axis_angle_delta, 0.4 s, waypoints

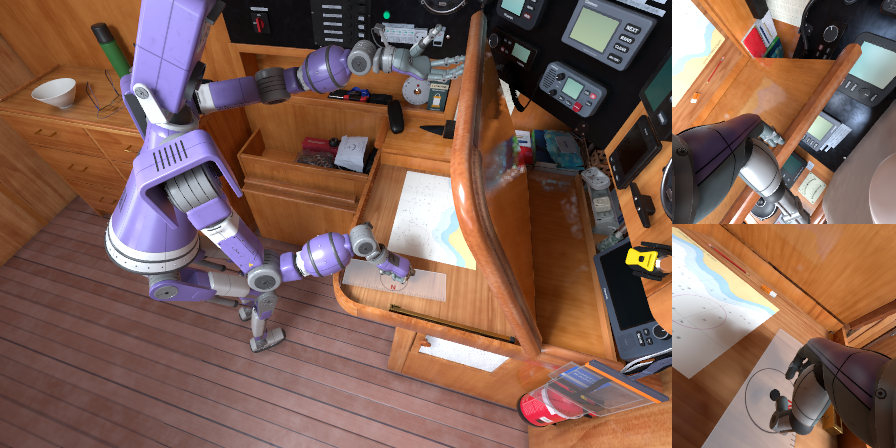R 497 -409 23, 0 0 -100, 76 -65 0, 16, tips 17 25 106, 17 69 107, 6 43 74, -10 40 66. L 744 -192 594, 42 -70 58, -63 24 74, 96, tips 15 12 123, 21 -100 126, 4 -106 125, -13 -107 121. Camera 140 -800 958, 24 57 -78, 88 -46 -6

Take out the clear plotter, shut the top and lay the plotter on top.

right position: 0.0 0.1 -0.5; rotation: 0.89 -0.45 0.09 0.1; gripper: 1.6; thumb: 0.1 0.0 0.0; index: 0.0 0.0 0.0; middle: -0.1 0.0 0.0; ring: 0.0 0.0 0.0
left position: -0.2 -0.3 0.3; rotation: -0.43 -0.80 -0.41 1.1; thumb: 0.0 0.0 0.0; index: 0.1 0.8 0.2; middle: 0.0 0.1 0.0; ring: 0.0 0.0 0.1
